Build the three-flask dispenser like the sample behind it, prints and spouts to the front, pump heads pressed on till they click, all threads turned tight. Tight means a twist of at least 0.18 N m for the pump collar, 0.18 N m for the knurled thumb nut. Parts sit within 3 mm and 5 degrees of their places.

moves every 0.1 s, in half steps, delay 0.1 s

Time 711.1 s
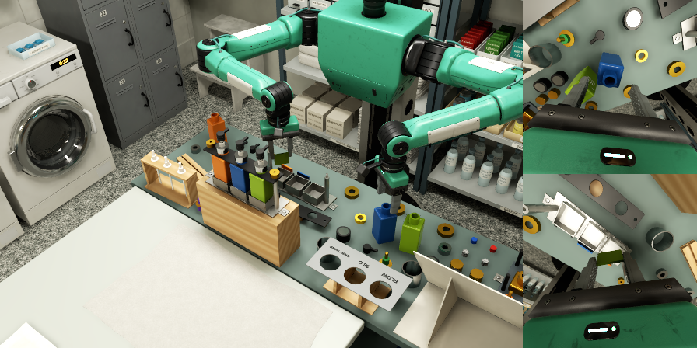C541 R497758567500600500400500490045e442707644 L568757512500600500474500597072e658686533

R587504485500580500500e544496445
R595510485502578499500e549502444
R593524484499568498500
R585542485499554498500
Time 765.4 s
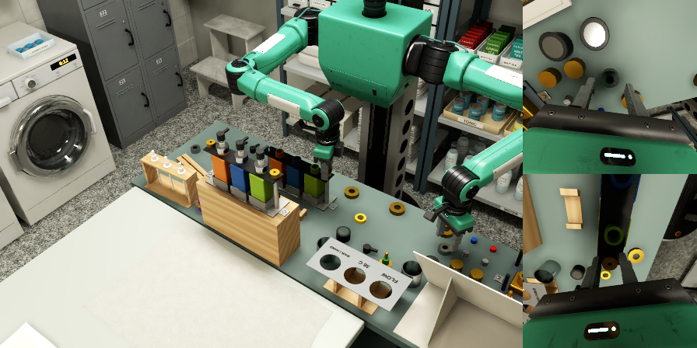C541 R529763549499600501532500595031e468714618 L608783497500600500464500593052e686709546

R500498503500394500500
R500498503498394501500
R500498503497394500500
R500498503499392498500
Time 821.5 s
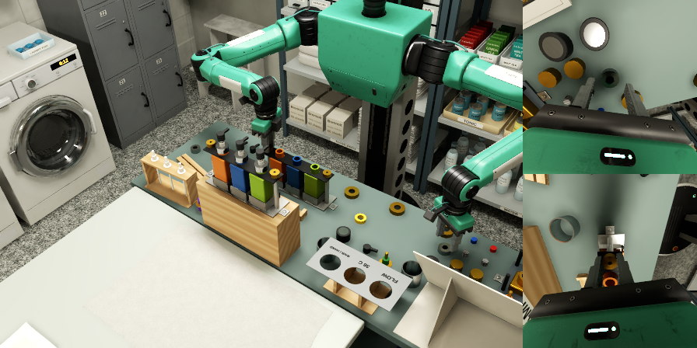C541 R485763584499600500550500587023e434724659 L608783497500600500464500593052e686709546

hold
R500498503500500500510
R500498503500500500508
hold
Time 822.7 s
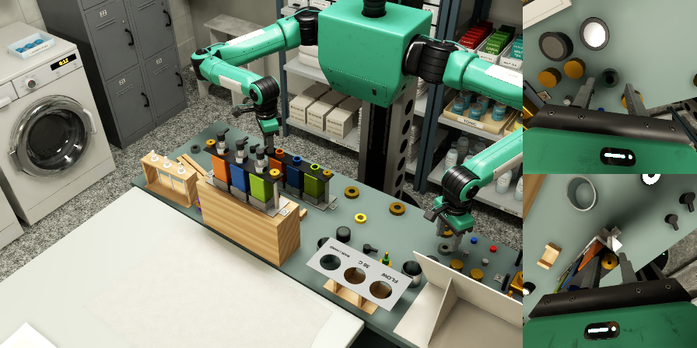C541 R485762584499600500454499589031e434723659 L608783497500600500464500593052e686709546

R500498503500394500500
R500498503500394500500
R500498503498394501500
R500498503498394501500
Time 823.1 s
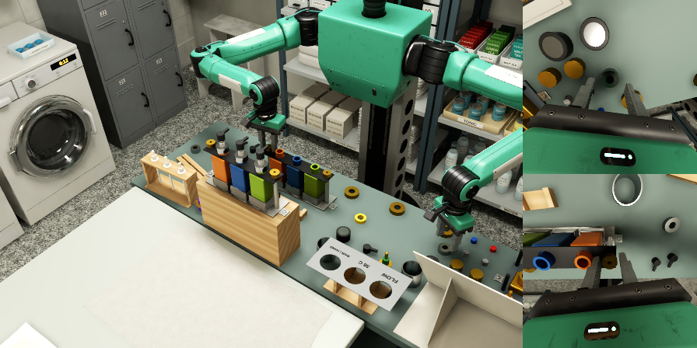C541 R485763584500600500408500540031e434721659 L608783497500600500464500593052e686709546

R500498503498394501500
R500498503500392500500
R500498503500394500500
R500498503500392500500
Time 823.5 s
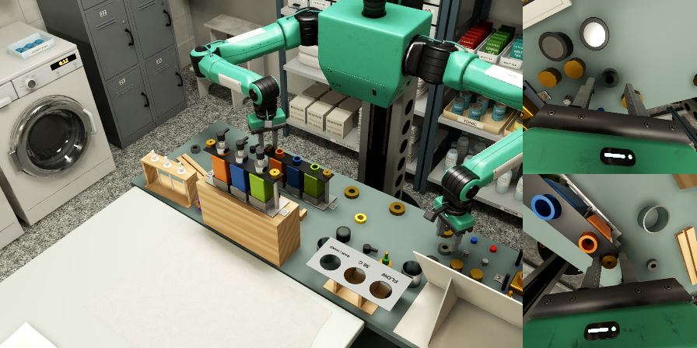C541 R485762584500600500411500454031e433721660 L608783497500600500464500593052e686709546

R501500504498394501500
R501500504498394501500
R500498503500392500500
R501498502500392500500
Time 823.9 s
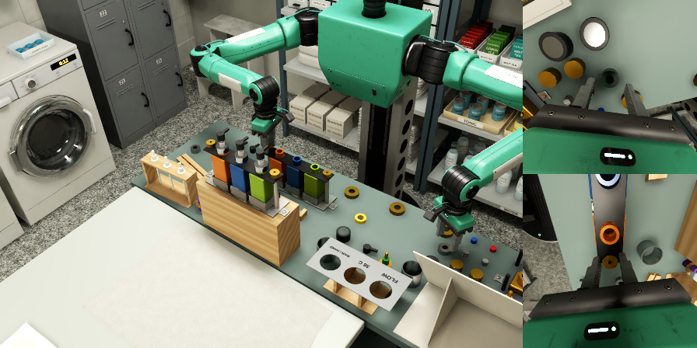C541 R485763584500600500460500408031e433721660 L608783497500600500464500593052e686709546

R501498502500394500500
R500498503500394500500
R500498503498392501500
R500500503498392501500
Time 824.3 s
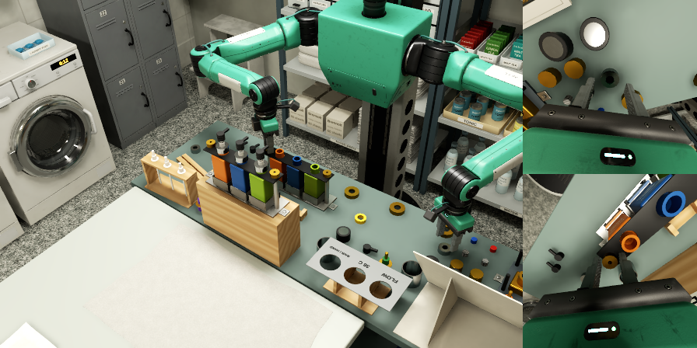C541 R485762584500600500546500411031e433720660 L608783497500600500464500593052e686709546

R500500503500394500500e498490501
R500498503500394500500
R500496503498394501500
R501498504498394501500
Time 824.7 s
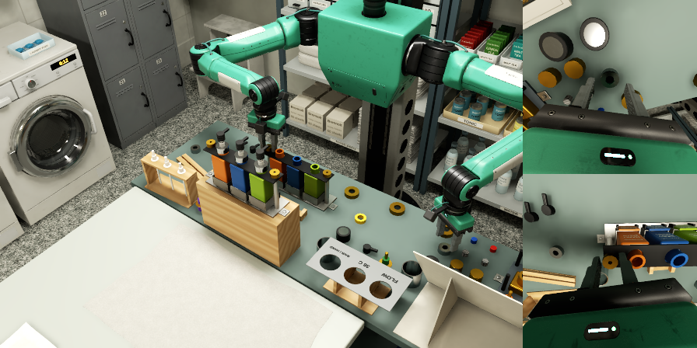C541 R485762584500600500592500460031e433719660 L608783497499600500464500593052e686709546

R500498503500392500500
R500498503500418500500
R500498503500458500500
hold
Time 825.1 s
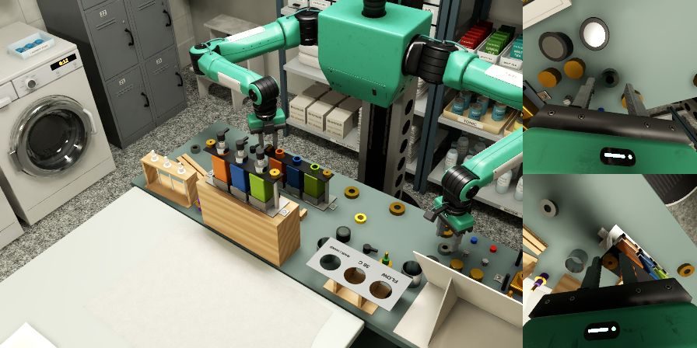C541 R485762584500600500597499526031e433719660 L608783497500600500464500593052e686709546

hold
R500500503498500501487
hold
R500498503
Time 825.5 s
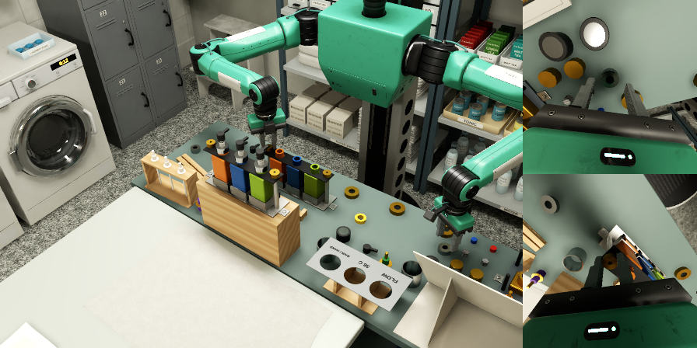C541 R485762584500600500596500527023e433718660 L608783497500600500464500593052e686709546

hold
R500498503500524500494
R500498503500566500500
R500498503502596499500
R500498503502604499500
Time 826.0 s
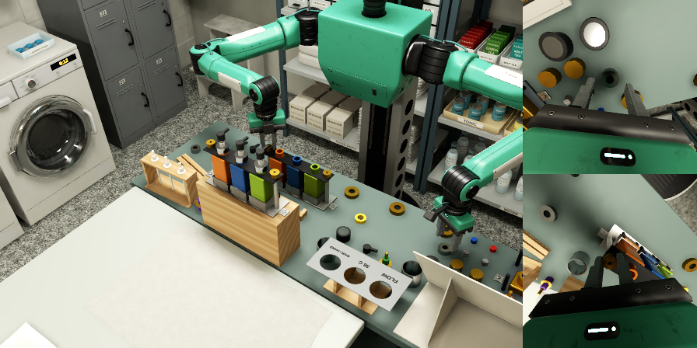C541 R485762584500600500600500495023e433719660 L608783497500600500464500593052e686709546

R500498503502606499500
R500498503499606498500
R500498503499606498500
R500498503500606497500
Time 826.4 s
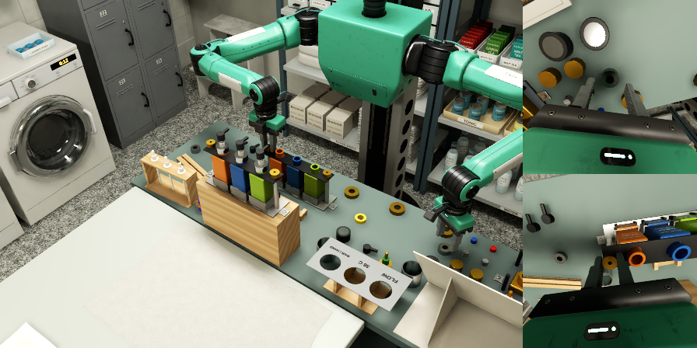C541 R486763584500600500574500433023e433719660 L608783497500600500464500593052e686709546

R498498504500608497500
R498498504499608498500
R498498504500608500500
R498498504500606500500e502498496
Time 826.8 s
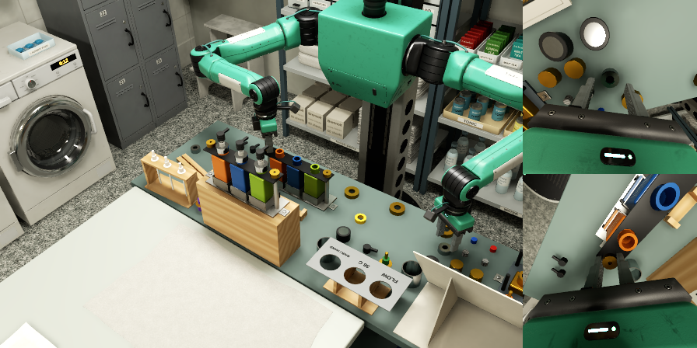C541 R486763583500600500506500400023e433720660 L608783497500600500464500593052e686709546

R498498504500606500500
R498498504502606499500
R498498504500608497500
R498498504499606498500
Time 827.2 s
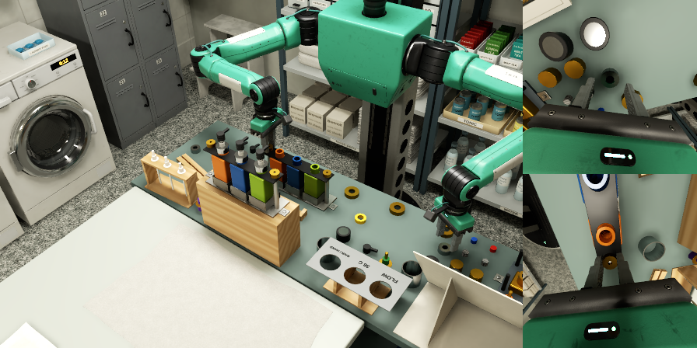C541 R486763583500600500434500425023e433721660 L608783497499600500464500593052e686709546

R498498504500608500500
R498498504502606499500
R499498506502608499500
R499498506502606499500
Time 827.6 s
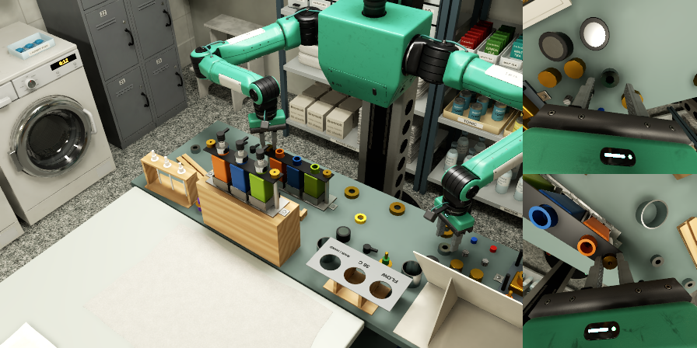C541 R485763583500600500400500494023e433722660 L608783497500600500464500593052e686709546

R499498506502608499500e500496497
R499498506500606497500
R499498506500606497500
R499498506502606499500
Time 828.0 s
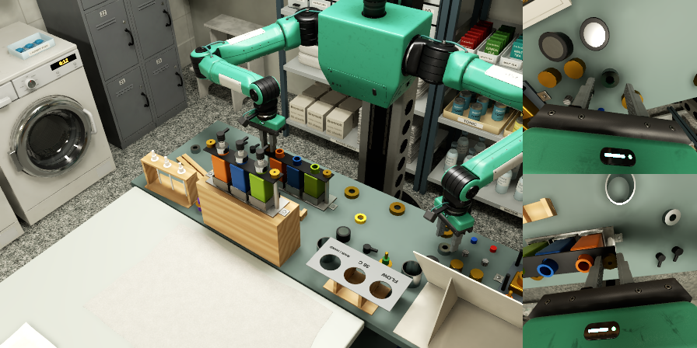C541 R485763583499600500425500566023e433722660 L608783497500600500464500593052e686709546

R501498504502608499500
R501498504500606497500
R501498504500606497500
R501498504502606499500
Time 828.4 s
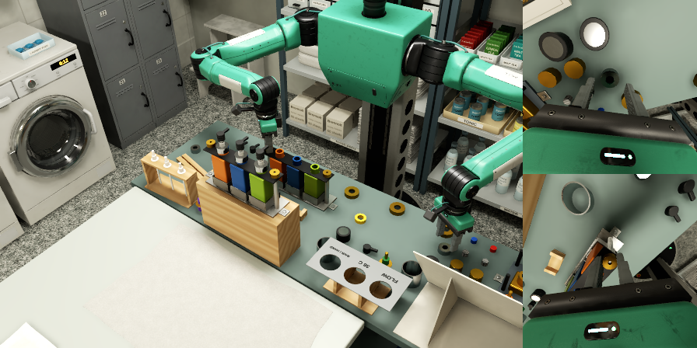C541 R485763583499600500494500600023e434723659 L608783497500600500464500593052e686709546

R501498504502584499500
R500498503502542499500
hold
hold
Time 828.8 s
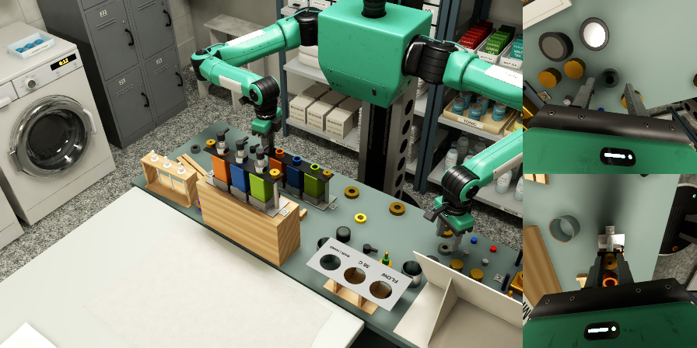C541 R485763584500600500549500587023e434724659 L608783497500600500464500593052e686709546

hold
R500498503500500500510
R500498503500500500508
hold
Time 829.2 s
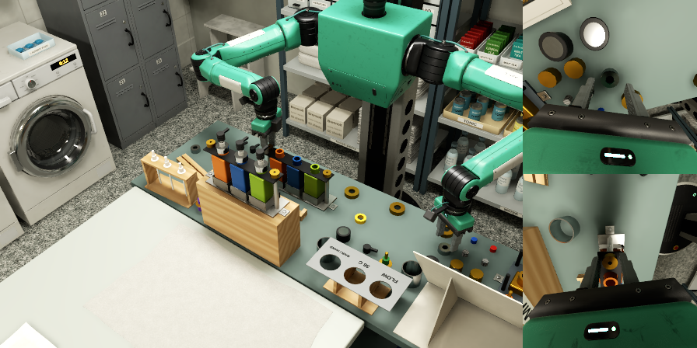C541 R485763583499600500549500587032e434724659 L608783497500600500464500593052e686709546

hold
R501500504500476500500
R501500504500434500500
R500498503500404500500
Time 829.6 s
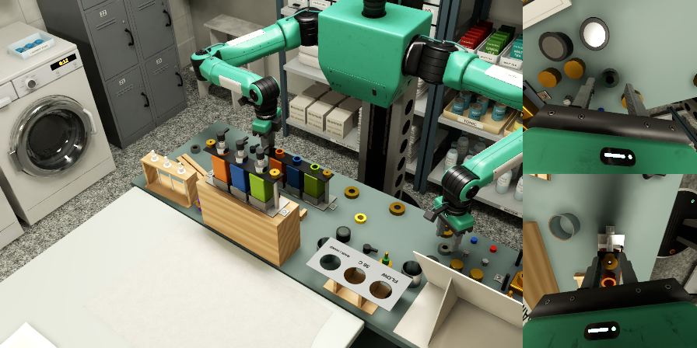C541 R485763584500600500538500593031e434724659 L608783497500600500464500593052e686709546

R500498503500396500500
R500498503498394501500
R500498503498394501500
R500498503500394500500
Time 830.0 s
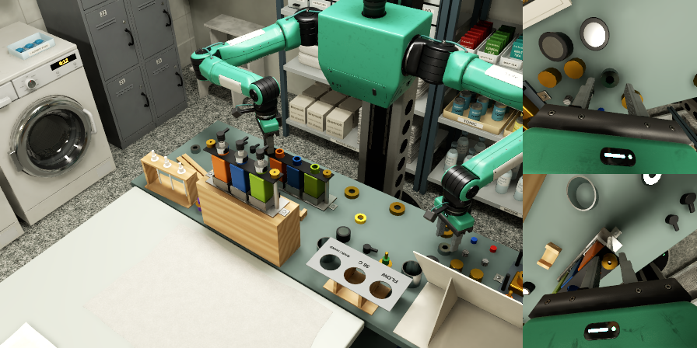C541 R485763584499600500463500593031e434723659 L608783497500600500464500593052e686709546

R500500503500392500500
R500500503498392501500
R500498503497394500500
R500498503500394500500
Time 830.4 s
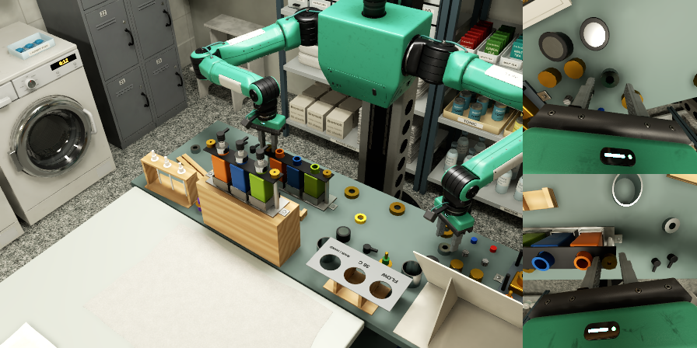C541 R485763584500600500405500530031e433722660 L608783497500600500464500593052e686709546

R500498503500392500500
R501498502498392501500e498490501
R500498503498394501500
R501498504498394501500
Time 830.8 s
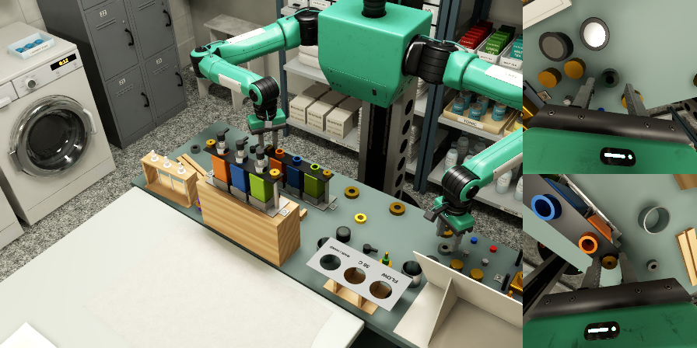C541 R485763584500600500411500454031e433720660 L608783497499600500464500593052e686709546

R501500504500394500500
R500498503500394500500
R500498503500392500500
R501498502498392501500
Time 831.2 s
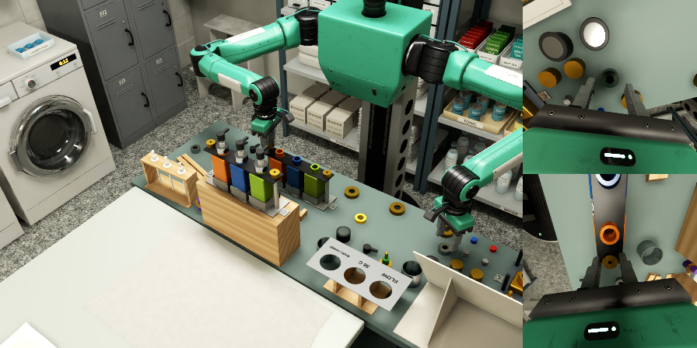C541 R485763584500600500470500405031e433720660 L608783497500600500464500593052e686709546

R501498502498394501500
R500498503500394500500
R500498503500394500500
R500498503500392500500
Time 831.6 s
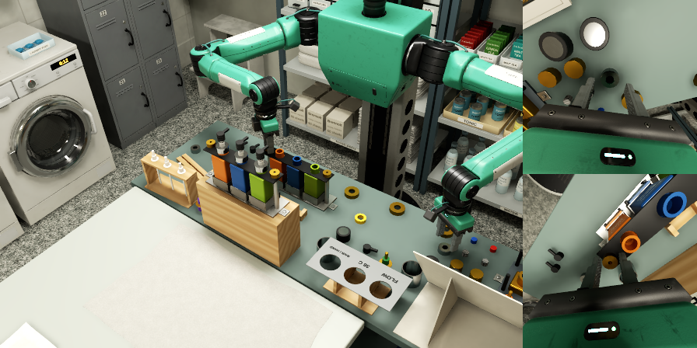C541 R485763584500600500537500407031e433720660 L608783497500600500464500593052e686709546

R500500503498394501500
R500500503498418501500
R501498504500458500500
hold
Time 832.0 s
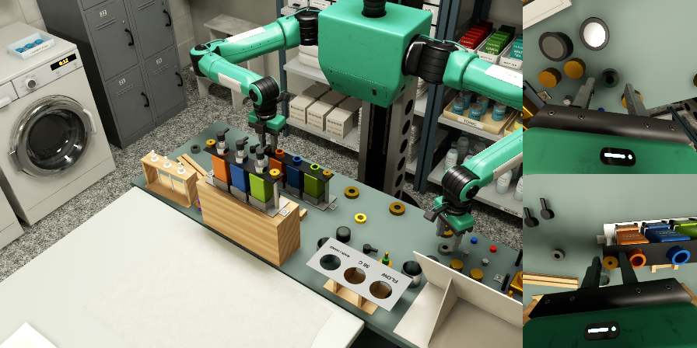C541 R485763584500600500586500449031e433720660 L608783497500600500464500593052e686709546

R500498503
R500498503500500500487
hold
hold
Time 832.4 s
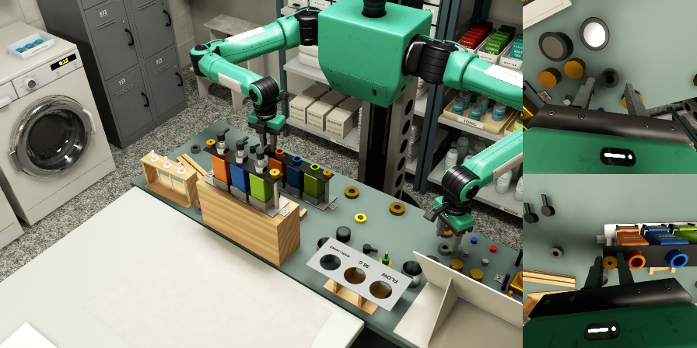C541 R486763584500600500587500451023e433720660 L608783497500600500464500593052e686709546

hold
R500498503500524500494
R500498503500566500500
R500498503500596500500
R500498503500606500500e498496501
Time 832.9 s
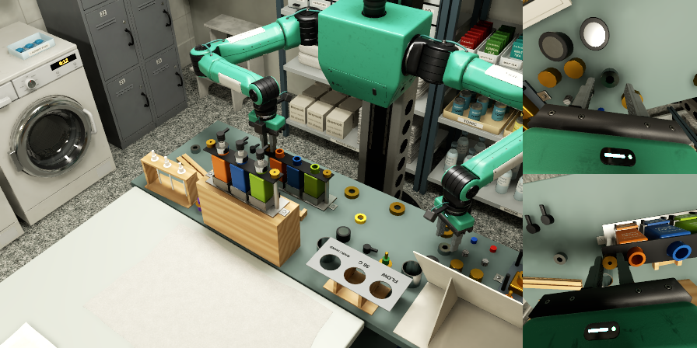C541 R486763584500600500574500433023e433720660 L608783497500600500464500593052e686709546

R498498504500608500500
R498498504502608499500
R498498504500608497500
R498498504500608500500
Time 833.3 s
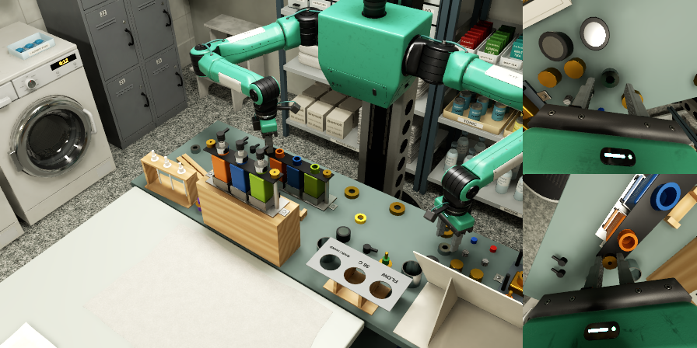C541 R486763583500600500506500400023e433720660 L608783497500600500464500593052e686709546

R498498504500608500500
R498498504500608500500
R498498504502608499500
R498498504502606499500
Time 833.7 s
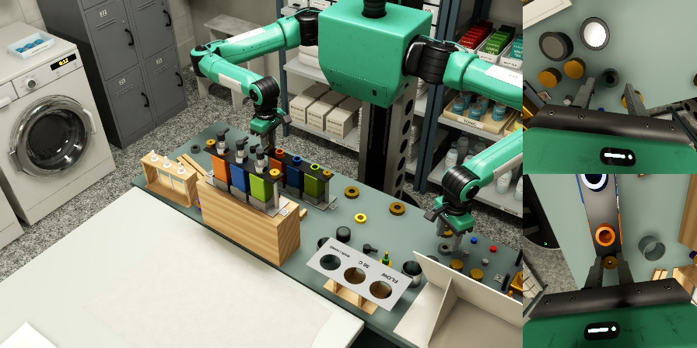C541 R486763583500600500426500433023e433721660 L608783497500600500464500593052e686709546

R498498504502608499500
R498498504502608499500
R499498506502608499500
R499498506499608498500
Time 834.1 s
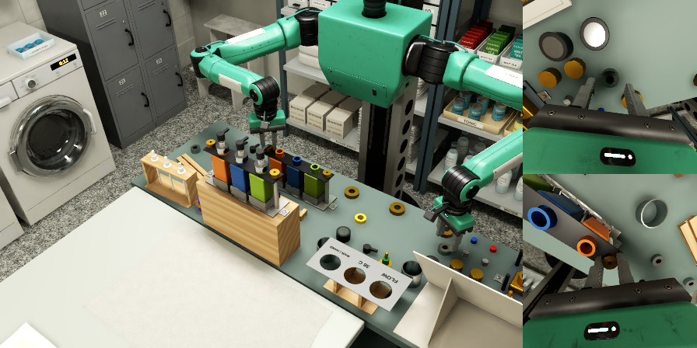C541 R485763583500600500400500496023e433721660 L608783497500600500464500593052e686709546

R499498506499596498500
R499498506502574499500
R499498506502558499500
R501498504502554499500
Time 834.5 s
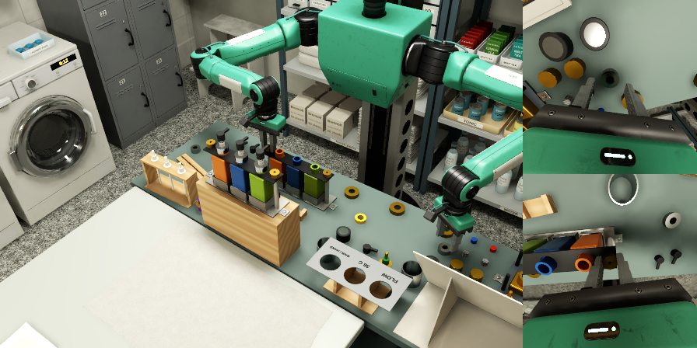C541 R485763583499600500420500560023e434722659 L608783497500600500464500593052e686709546

R501498504500552497500
R501498504500552497500
R501498504500554500500
R501498504500554500500
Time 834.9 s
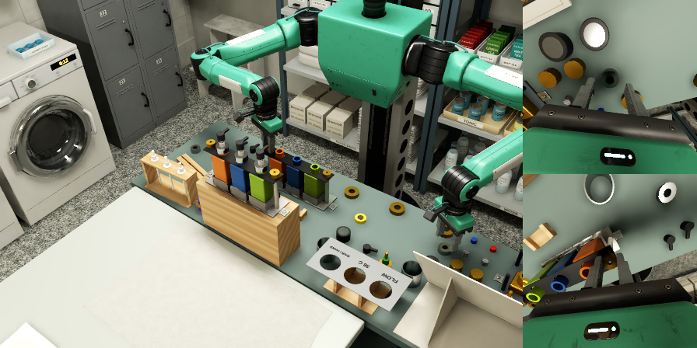C541 R485763583500600500448500585023e434723659 L608783497500600500464500593052e686709546

R500498503500482500500
hold
hold
hold
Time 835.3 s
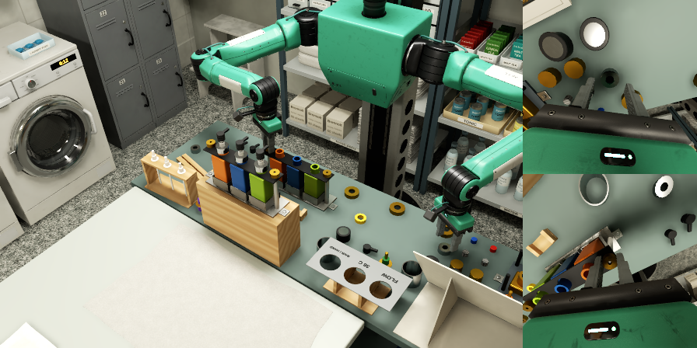C541 R485763583500600500450500587023e434723659 L608783497499600500464500593052e686709546

hold
R500498503500506500500
R500498503500514500500
R500498503500520500500
R500498503500522500500
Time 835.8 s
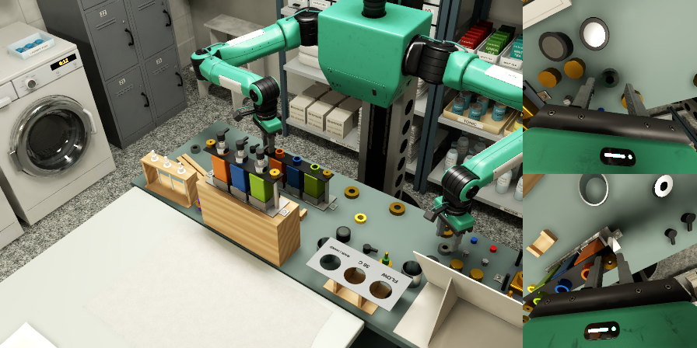C541 R485763583500600500454500589023e434723659 L608783497500600500464500593052e686709546

hold
hold
R500498503499504498500
hold
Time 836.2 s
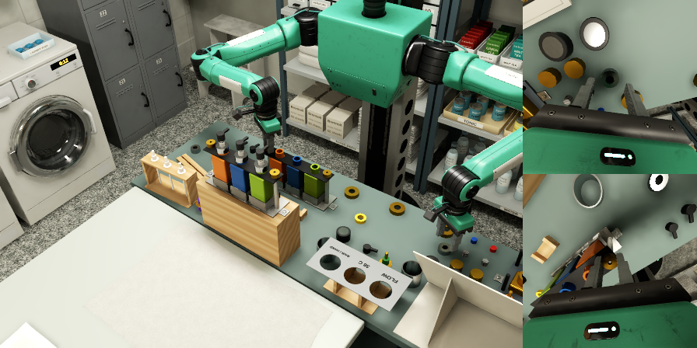C541 R485763583499600500461499592023e434723659 L608783497500600500464500593052e686709546

R500498503500502500510
R500498503500502500509
hold
hold
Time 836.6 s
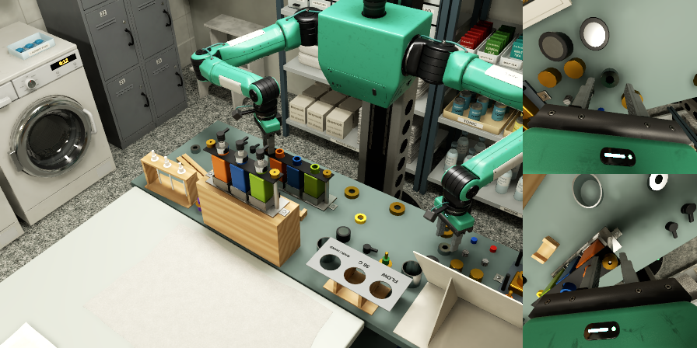C541 R485763583500600501462499593032e434724659 L608783497500600500464500593052e686709546

R501496504
R501488504
R497474502
R484456499e497456500
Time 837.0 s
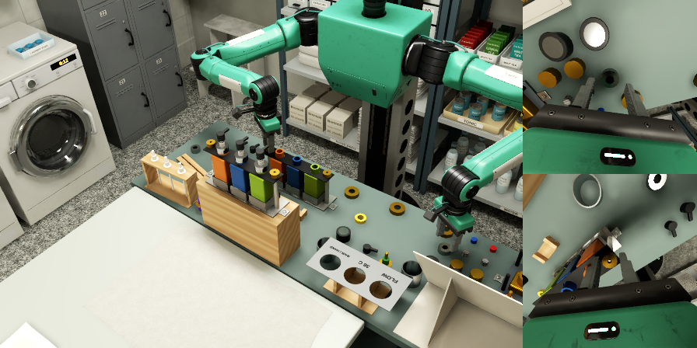C541 R485760584500600500463500593032e434722659 L608783497500600500464500593052e686709546

R465446492e493440507
R431454482e492454513
R401472474e493482517
R386482470
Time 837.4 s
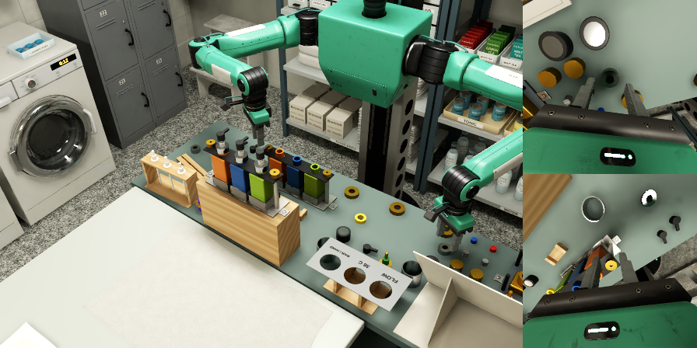C541 R475752580500600501463499593032e432714661 L608783497500600500464500593052e686709546

R383486469498500501500
R385486468
R385486468
R386488470498500501500
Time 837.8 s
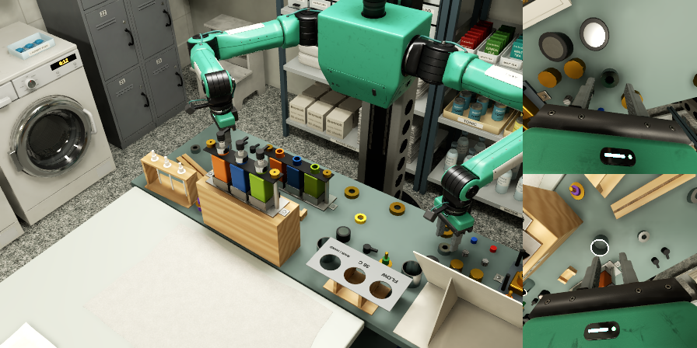C541 R450749573500600500463500593032e432712663 L608783497500600500464500593052e686710546

R386490470
R393494472
R404502474
R425512479
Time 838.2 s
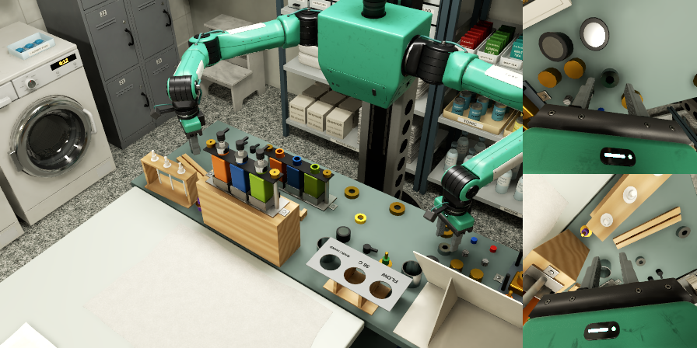C541 R427748566501600500463500593032e433710659 L608783497500600500464500593052e686710546

R444522486
R468524493
R485520496
hold
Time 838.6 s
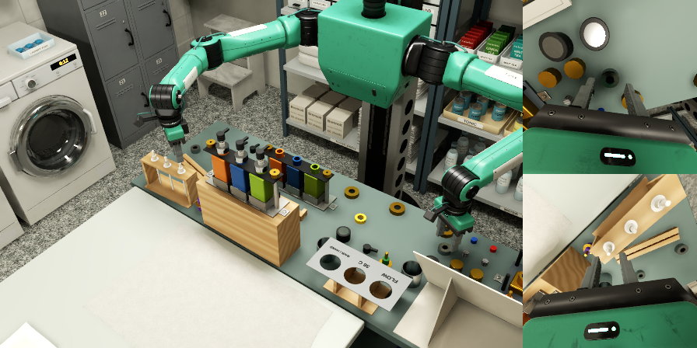C541 R416752563501600500463500593032e436710654 L608783497500600500464500593052e686710546

hold
R501498504
hold
hold
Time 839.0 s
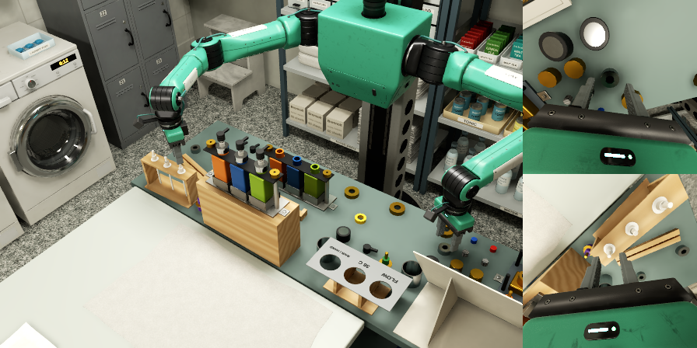C541 R416753563500600500463500593032e436711654 L608783497500600500464500593052e687710546

hold
R501510502
R501522502
R501532502
R501536502
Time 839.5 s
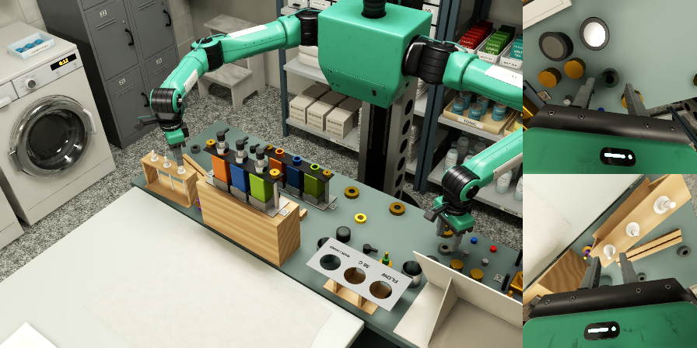C541 R416756563500600500463500593032e436713654 L608783497500600500464500593052e686710546

R502534503
R501526504
R500516503
R500510503
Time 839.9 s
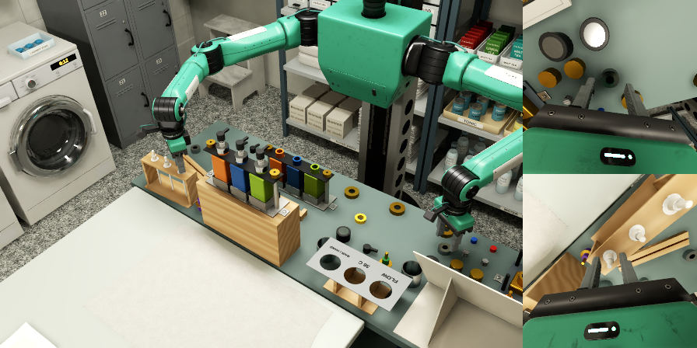C541 R416763563500600500463500593032e436716654 L608783497500600500464500593052e686710546

hold
hold
R501498504500500500477
hold
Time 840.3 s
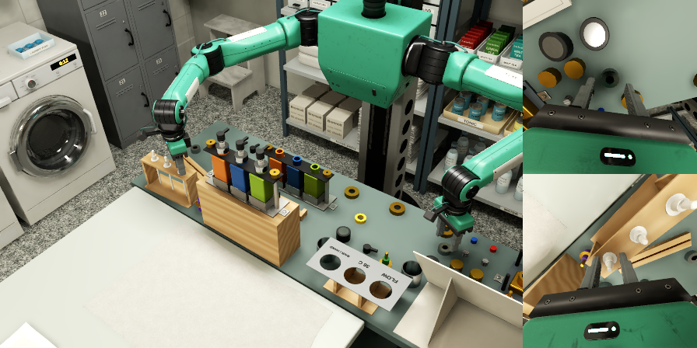C541 R416764563500600500463500593028e436716654 L608783497500600500464500593052e686710546

hold
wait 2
R500498503498500501496
hold
hold
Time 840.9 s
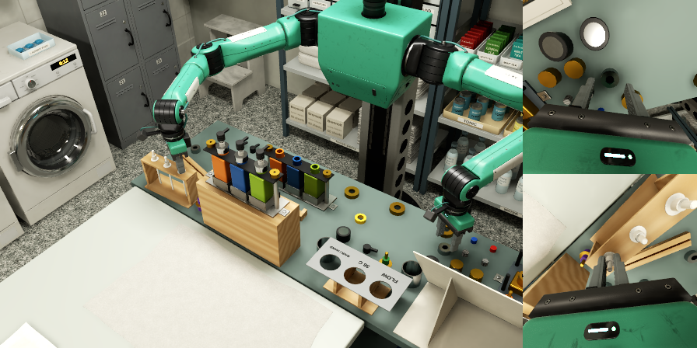C541 R416764563500600500463500593013e435716655 L608783497500600500464500593052e686710546

hold
R501486502
R501472502
R501456504
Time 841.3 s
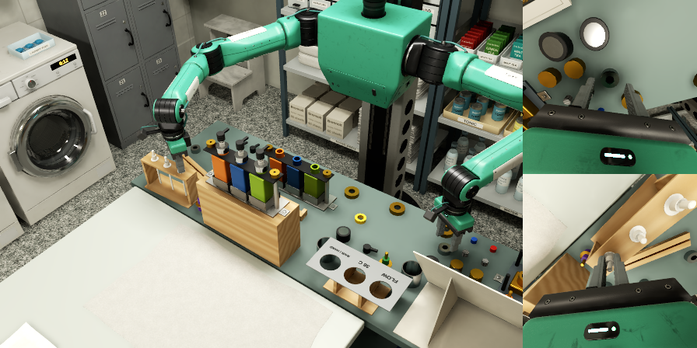C541 R416761563499600499463500593013e436715654 L608783497500600500464500593052e686710546

R501448504
R500430503
R502412503
R509394503
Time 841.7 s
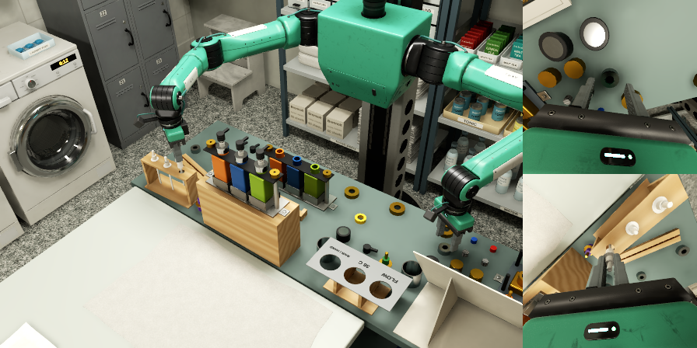C541 R416747563500600499463500593013e436708653 L608783497500600500464500593052e686710546

R526392502
R565420499
R604456496
R626480495502500499500e507478493
